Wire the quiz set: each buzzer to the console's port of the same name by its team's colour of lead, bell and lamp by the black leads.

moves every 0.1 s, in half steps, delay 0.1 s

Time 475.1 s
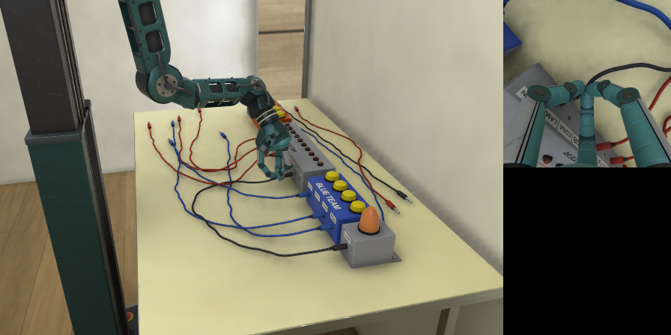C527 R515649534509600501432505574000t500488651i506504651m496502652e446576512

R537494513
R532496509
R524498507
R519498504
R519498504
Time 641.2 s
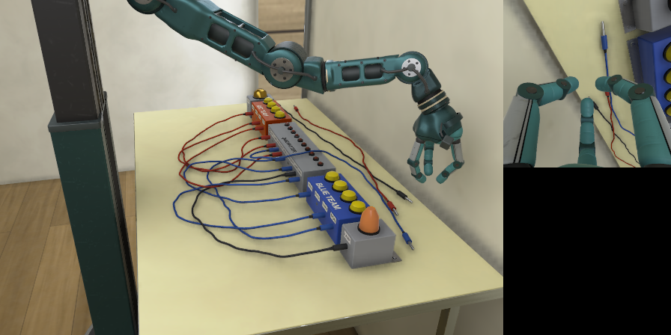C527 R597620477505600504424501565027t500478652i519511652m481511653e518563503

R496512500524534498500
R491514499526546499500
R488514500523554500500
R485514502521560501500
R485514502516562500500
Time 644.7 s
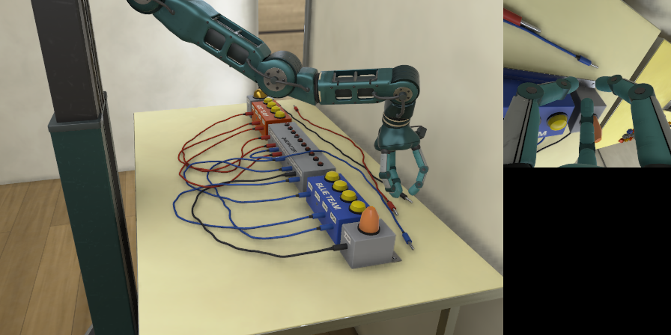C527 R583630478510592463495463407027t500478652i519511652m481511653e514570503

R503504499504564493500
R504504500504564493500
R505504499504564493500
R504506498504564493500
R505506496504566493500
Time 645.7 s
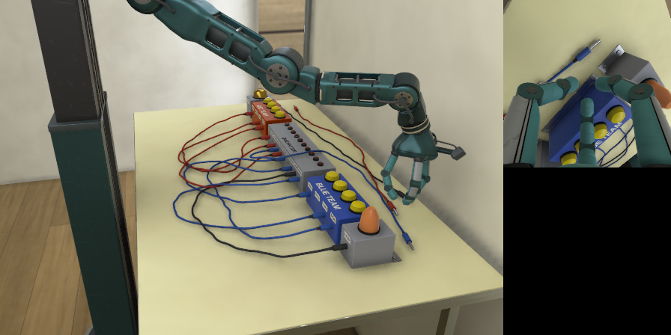C527 R585635477484596478408478468027t500478652i519511652m481511653e515567502

R502524485513560482500
R499528478514556480500
R497532477515548479500
R496530479515538479500
R495526481513528482500
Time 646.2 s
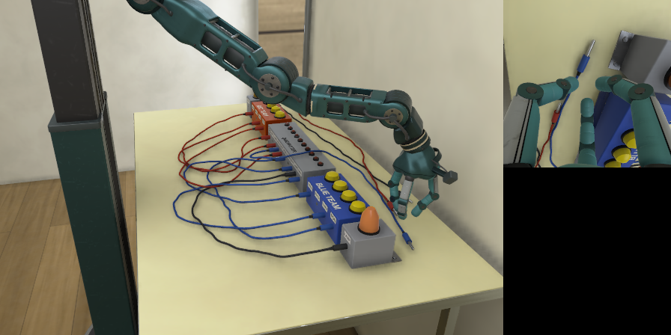C527 R585642472495600497401496512027t500478652i519511652m481511653e509574499

R495516488506514490500
hold
hold
R502500501500500500500
hold
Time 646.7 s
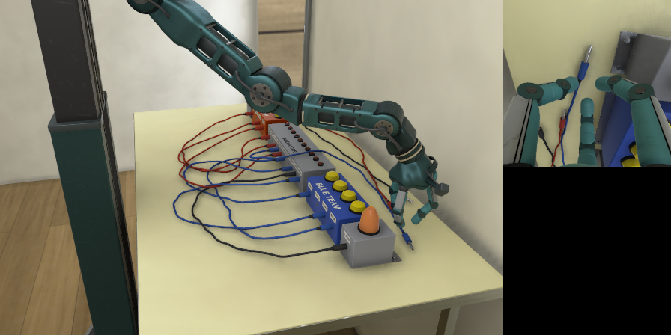C527 R585644471500600500402500518027t500478652i519511652m481511653e507577498

R500498500
hold
hold
R499478502500498500500
R500454500500496500500
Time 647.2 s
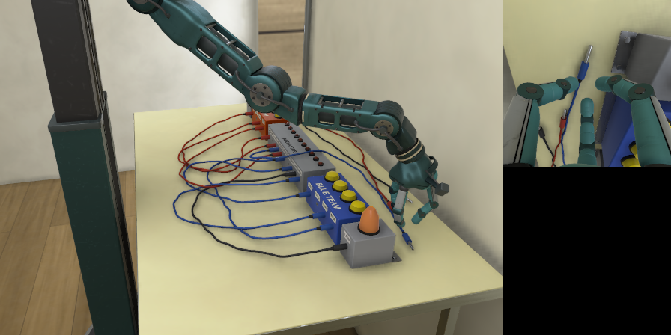C527 R585643471500600500402500518027t500478652i519511652m481511653e507577499

R500436500500492500500
R502430501500486500500
R503436502500480500500
R503454502500476500500
R502490501500478500500
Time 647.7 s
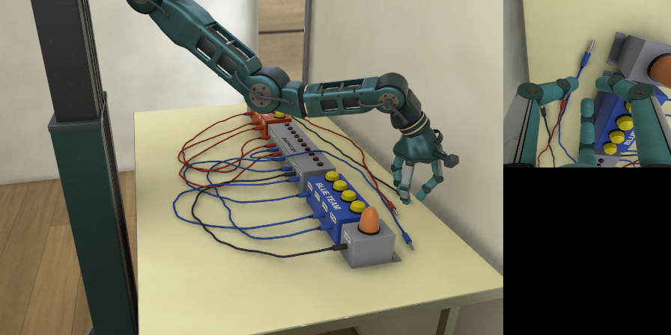C527 R586627471500600500400500504027t500478652i519511652m481511653e507576497

R502516501500484500500
R500518500
R501506498500498500500
hold
R500500500
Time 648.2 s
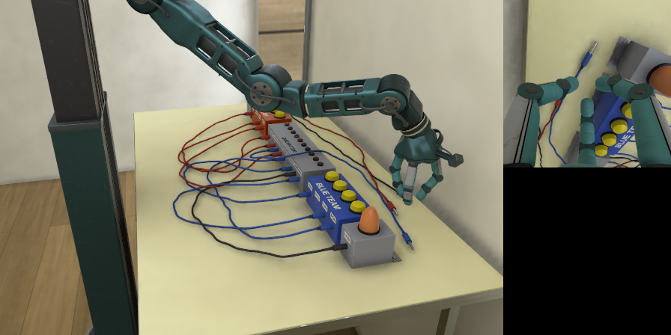C527 R586629471500600500400500497027t500478652i519511652m481511653e507576497

R499502502
R499510502e500510500
R500526500e500524500
R500542500e501536498
R500552500e501540498
R502546501e500540500
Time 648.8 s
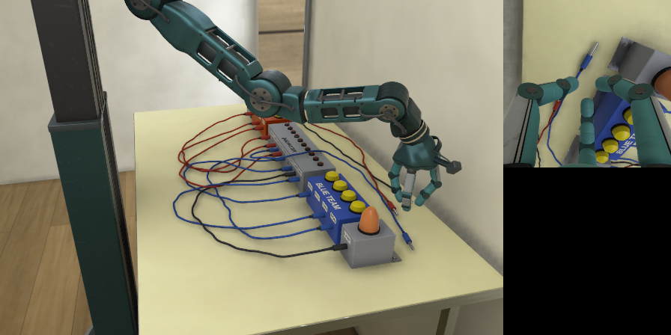C527 R586636471500600500400500497027t500478652i519511652m481511653e507582497

R500542500e500540500
R500532500e501540498
R500520500e501534498
hold
hold
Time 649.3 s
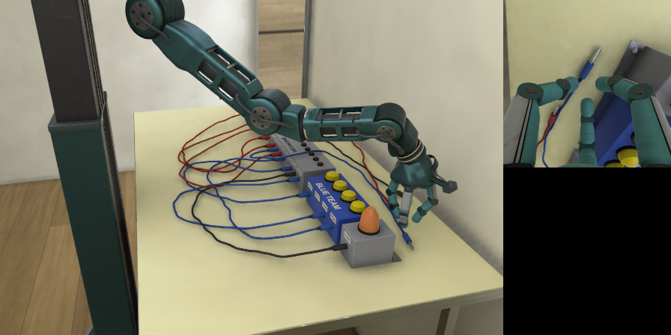C527 R586645471500600500400500497027t500478652i519511652m481511653e507591497

hold
hold
R499526502
R499548502502500501500
R499550502
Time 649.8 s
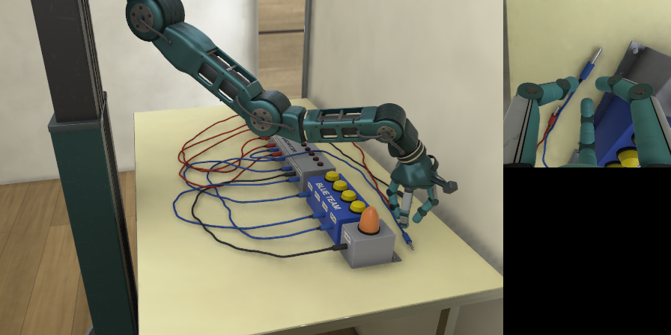C527 R586648471500600500400500497027t500478652i519511652m481511653e507590497

R500536500
R499526502
R499518502
R500508500
R500504500
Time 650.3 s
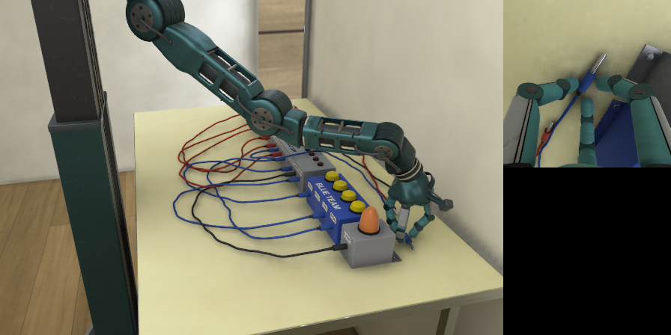C527 R586655472500600500400500497027t500478652i519511652m481511653e508590497

hold
hold
Rt500503500i498499500m503498500
Rt500505500i496498500m505497500
Rt500505500
Rt500505500i496497500m505497500
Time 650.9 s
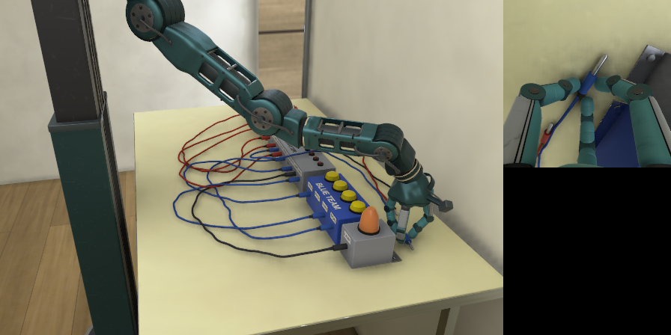C527 R586656472500600500400500497019t500482653i516509653m485509653e508590497

Rt500500499i499500500m505497500
Rt500499500m505497500
Rm505497500
Rm506497499
Rt500511495i486492493m513492492
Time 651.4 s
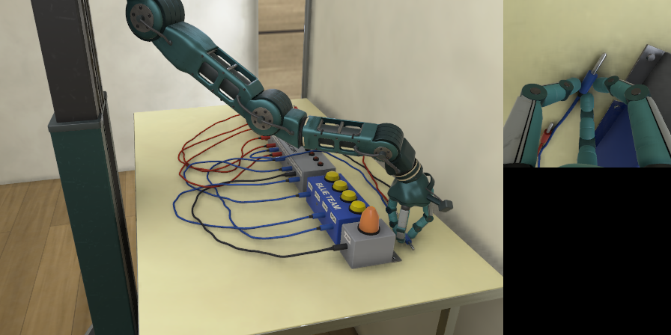C527 R586655472500600501400500497015t500481653i516509653m490506653e508590497

Rt500523488i473484482m525485480
Rt500525486i472484479m528484476
Rt500522488i479488485m524486481
Rm522487482
hold
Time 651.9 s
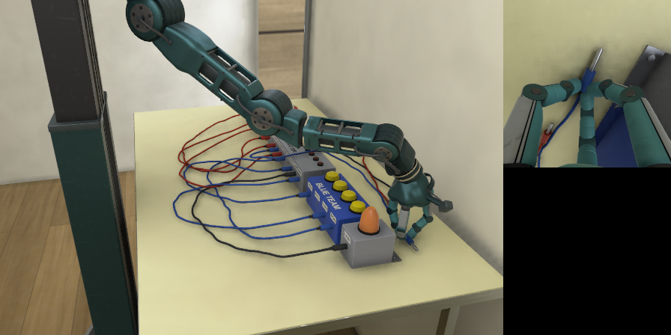C527 R586656472500600500400500497005t500483652i507504649m495503650e508590497

hold
R500496500
R500488500e500490500
R500478500e500476500
R500466500e500462500
R500454500e500458500
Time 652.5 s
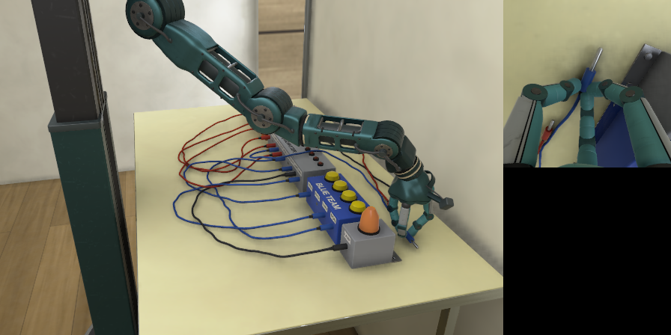C527 R586652472500600500400500497005t500483652i507504649m495503650e508586497

R500444500e499458502
R500448500e499460502
R500458500e499460502
R500462500e500460500
R500462500e500460500
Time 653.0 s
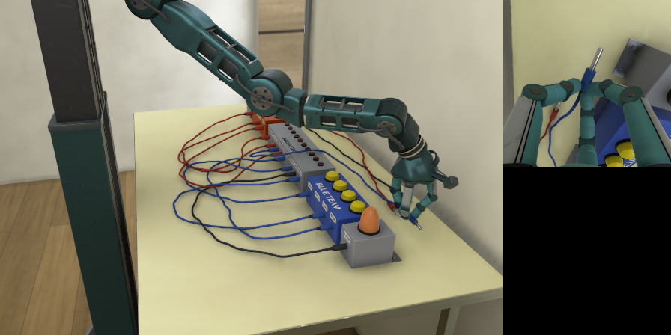C527 R586640472500600500400500497005t500483652i507504649m495503650e508575497

R500458500e499460502
R500460500e499460502
R500462500e500460500
R500464500e500460500
R500460500e499462502
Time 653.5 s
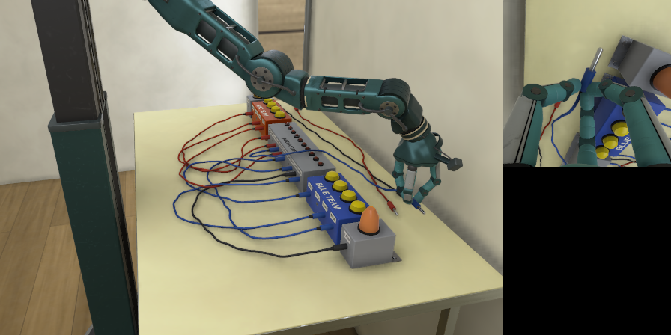C527 R586630472500600500400500497005t500483652i507504649m495503650e508567497

R500462500e499462502
R499462502e499462502
R499460502e499460502
R500458500e500458500
R498458499e500458500
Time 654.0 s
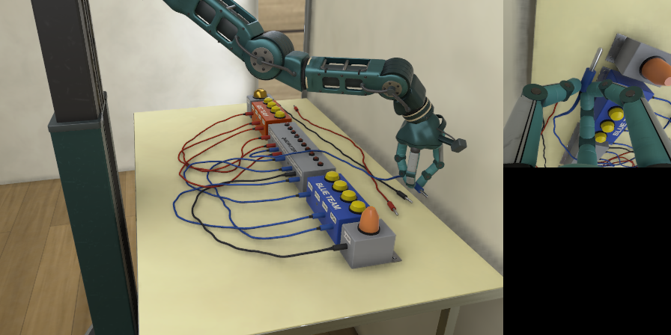C527 R586620472500600500400500497005t500483652i507504649m495503650e508556497

R500460500e500458500
R500466500e500458500
R500478500e502462501
R500488500e500478500
hold
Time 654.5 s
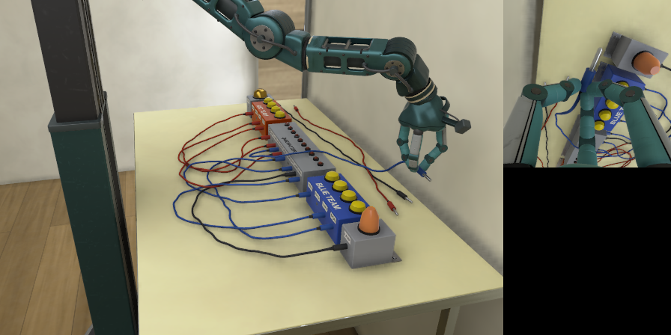C527 R586611472500600500400500497005t500483652i507504649m495503650e508545497

R500500500
hold
hold
R484500504497488501500
R464504509496474502500
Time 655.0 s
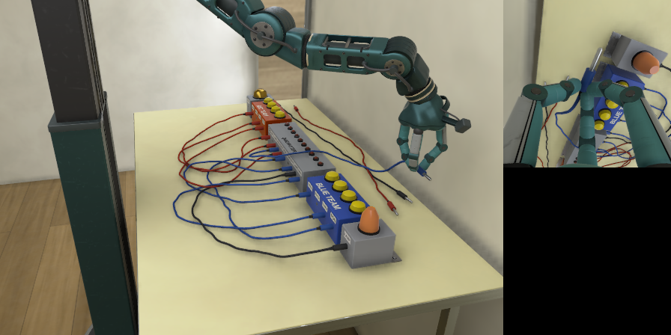C527 R586611471500600500400500497005t500483652i507504649m495503650e508545497

R439508517495460504500
R420506525494450506500
R397508532492442509500t500524487i479488484m524486481
R381508536490438508500t500526485i476486481m526485477
R373510538490436508500t500529482i473485477m529483473
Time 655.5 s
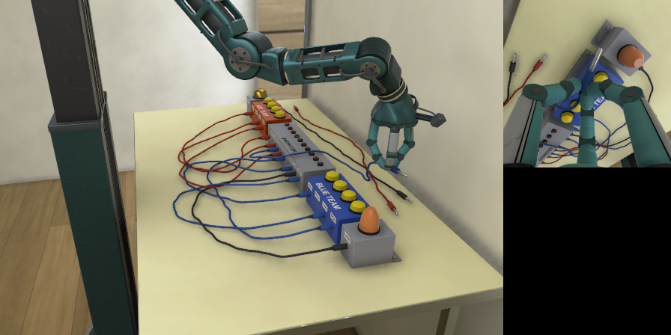C527 R566613477497600493411494456005t500483652i507504649m495503651e490564502

R372512540489436507500t500530481i472484475m530482471
R373516541489436507500
R374524539489436507500
R383536537489436507500
R392552533489436507500
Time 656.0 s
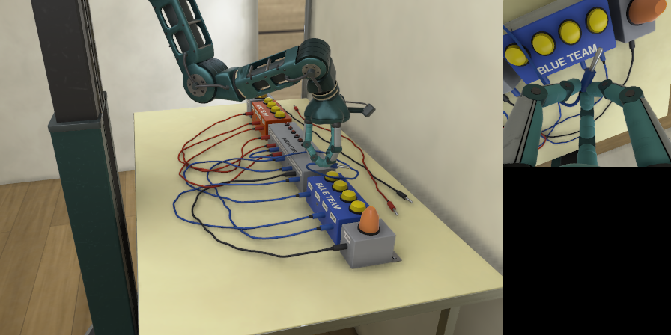C527 R533617487500598481449484415004t500483652i507504649m495503650e465577513

R417574525489436507500
R445592518491440507500t500528483i474485478m528484474
R477598507493452508500t500522488i480489485m522487482
R504592498494464506500t500524487i479488484m523487481
R517572494496476502500t500526485i476486480m526485477
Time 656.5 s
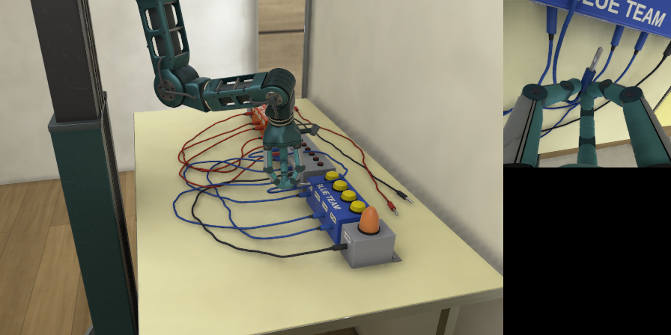C527 R518638492507596474498474403004t500483652i507504649m495503650e455580519

R517550494499486502500t500529483i473485477m529483473
R511526497499494502500t500530481i472484475m530483471
Rt500528483i474485478m528484474
Rt500522488i480489485m522487482
hold
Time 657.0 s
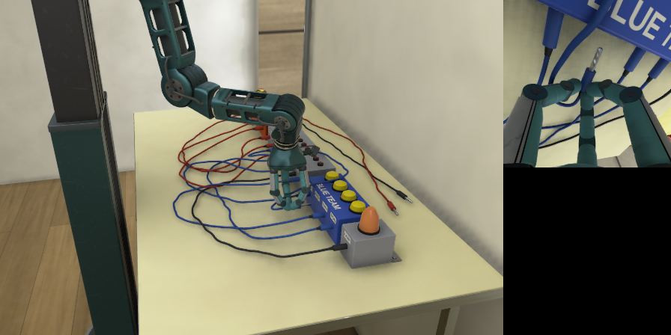C527 R521647491508596473507473404004t500483652i507504649m495503650e458579517

hold
R508502502
R516504505501502503500
R520502505
R517500503
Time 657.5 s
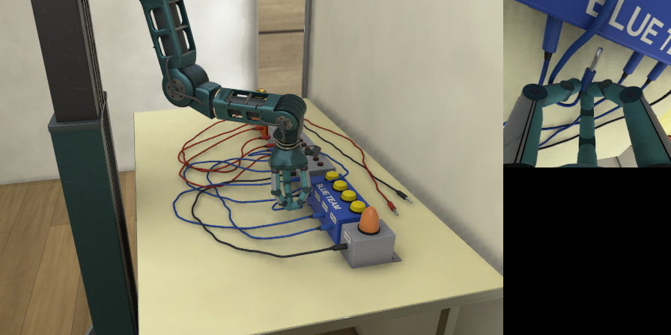C527 R523648492506596474506473404004t500483652i507504649m495503650e461579516

R517500503
R514500504
hold
R503498502
hold
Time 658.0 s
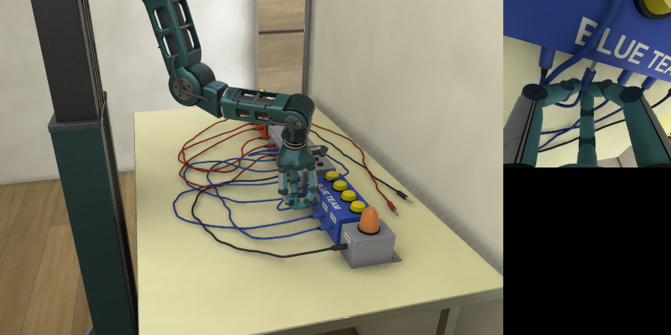C527 R526648492506596474506473404004t500483652i507504649m495503650e463578516

hold
R504500500503496488500
R511500502505492475500
R511500502507492469500
R515498502507492469500t500525486i477487482m525486479
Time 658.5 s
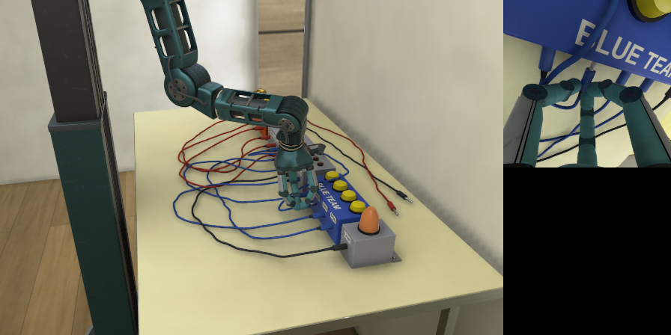C527 R527648492520595477506475403005t500483652i507504649m495503650e458579517

R521496503506492471500t500528483i474485478m528484475
R531494502505492475500t500531481i472484474m530482471
R530494501504494481500
R536490503502494485500
R542488504500496488500
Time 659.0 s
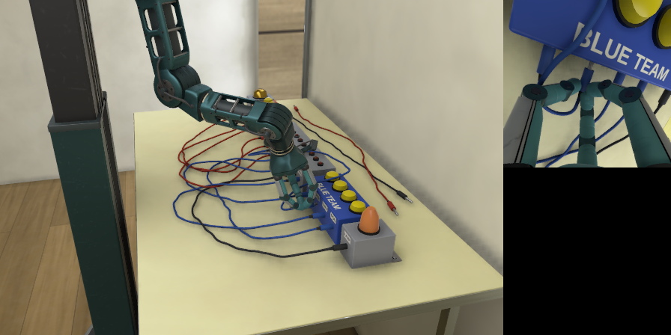C527 R529648492535592482507478403004t500483652i507504649m495503650e454580518

R546488504
R543492502499500497500
R534492502497502501500
R533494503498500499500
R530496504
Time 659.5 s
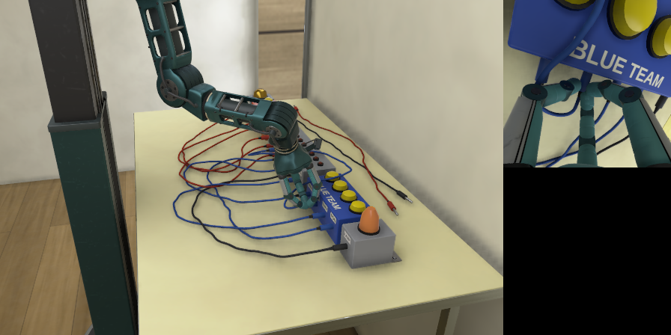C527 R531647493533593481507478403004t500482652i507504649m495503650e457580517

R524498503499498495500
R517500503
R510502503
R503504502
R503502502
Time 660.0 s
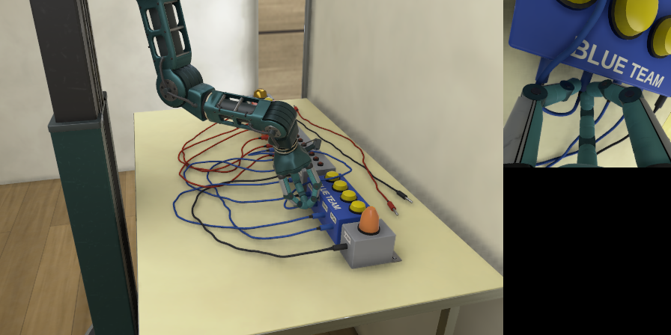C527 R531648493534592481507477403004t500483652i507504650m495503650e456580518

R503502502
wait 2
R502502501t500528483i475485478m526485476
R500500500t500516491i488493490m512493489
R497500501t500502498i505503500m493504500
R496500500t500496500i511507503m486508503
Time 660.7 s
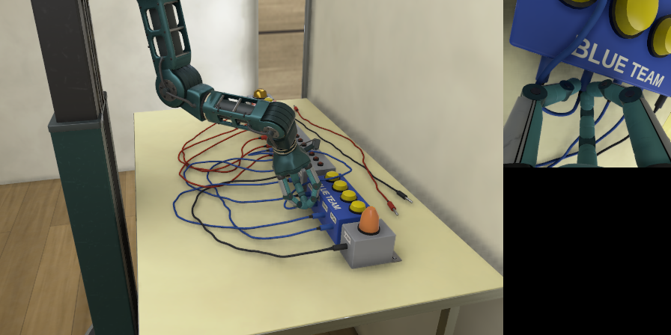C527 R531648493535592481507477403006t500482652i508504649m495503649e455580518

R489496498i513508504m484509504
R486488496500502500500t500497500i509505503m484509504
R489468496503512502500m494504501
R492450498507526504500m499500500
R514436504510542506500m503498499
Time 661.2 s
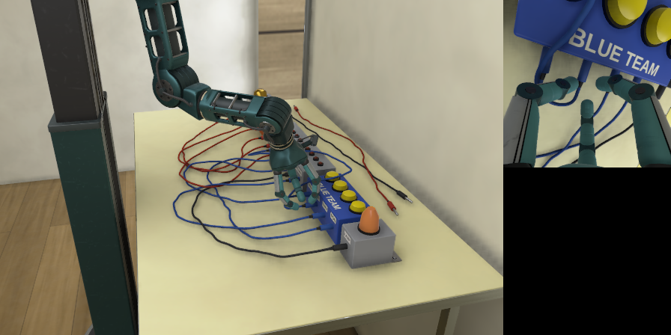C527 R528643492533592481502479402029t500478652i519511652m479512653e453580519

R539430509512552507500t500501500m502499500
R568428515514558508500
R585434521515564509500
R600444527518566509500m501500500
R606454528518566506500
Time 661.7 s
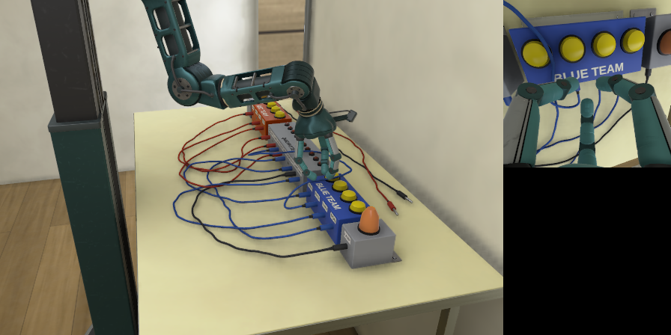C527 R545625496514597480450490414027t500479652i519511652m481511653e467577515

R611462529516564505500
R611470529517564503500
R607480527518566501500
R603488526516564500500
R592496522514560499500
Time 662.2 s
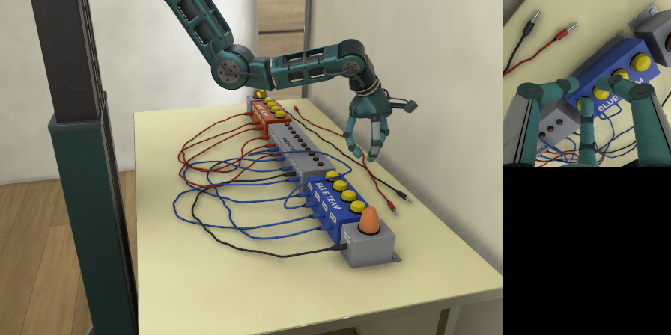C527 R574618504502600491411497455027t500479652i519511652m481511653e492565514

R576504517513556498500
R552510510511546497500
R533512508508536498500
R514508504505520499500
hold
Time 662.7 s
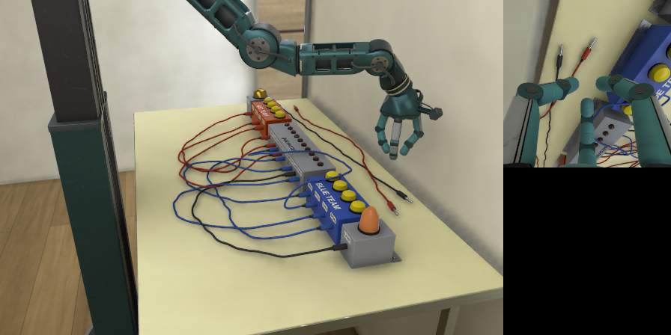C527 R587619507500600500400500490027t500479652i519511652m481511653e504556515

R498502499
hold
hold
R500508500e500510500
R500522500e500524500
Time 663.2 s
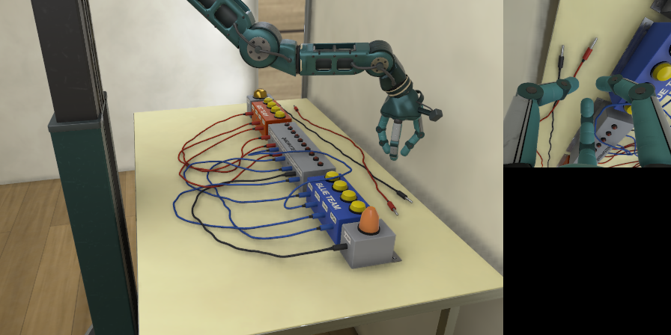C527 R587620507501600500400501490027t500479652i519511652m481511653e504556515

R500540500e500538500
R500550500e500544500
R500556500e502544501
R500548500e502542501
R500542500e500542500
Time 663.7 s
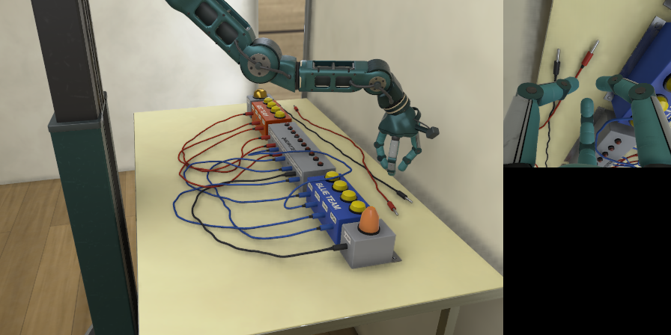C527 R587632507500600500400500490027t500479652i519511652m481511653e504567515

R500542500e500542500
R498542499e500542500
R500538500e500542500
R500534500e499544502
R500526500e499540502
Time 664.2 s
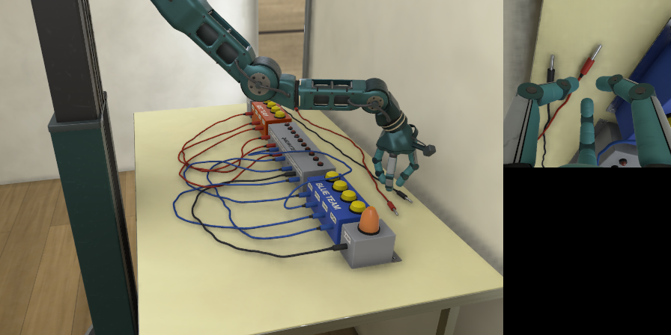C527 R587643507501600500400500490027t500479652i519511652m481511653e504578515

R500512500e499522502
hold
hold
hold
hold
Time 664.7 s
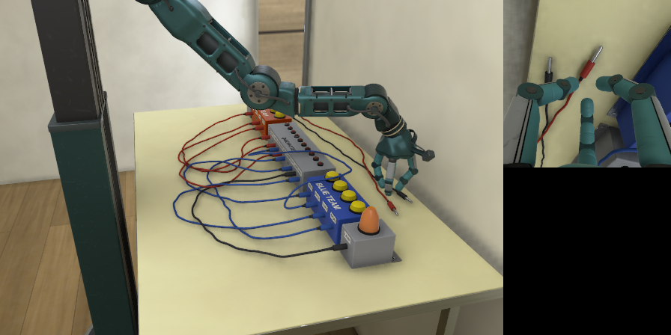C527 R587644507501600500400501490027t500479652i519511652m481511653e504581515

R501526498499502502500
R501548498499504502500
R501550498
R501538498
R500526500
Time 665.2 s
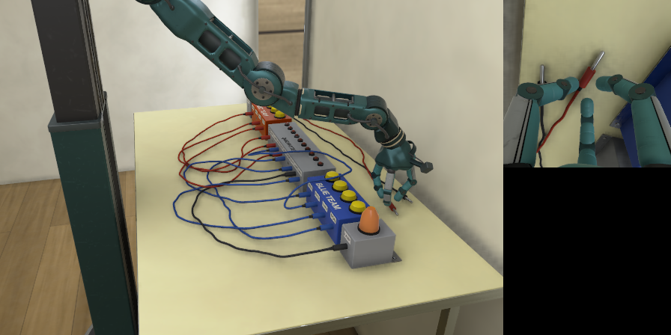C527 R587653507500600499400500492027t500479652i519511652m481511653e506578515

R498516499
R500506500
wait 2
Rt500502500i498499500m503499500
Rt500504500i496498500m504497500
hold
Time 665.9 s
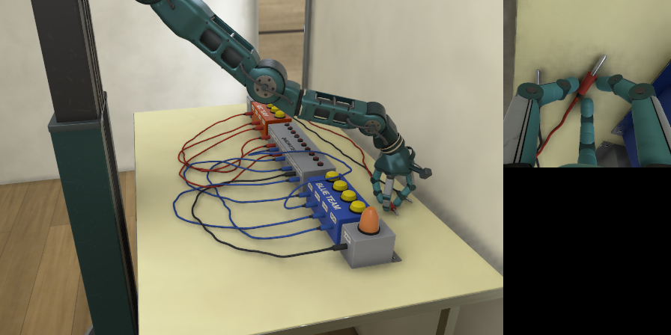C527 R587655507500600499400500492026t500479652i519511652m482511653e507577515

Rt500504501i496497500m505497500
Rt500504501i496497500m505497500
R500502500t500499500i498499500m505497500
Ri500500499m505497499
Rt500508497i491495496m507496496
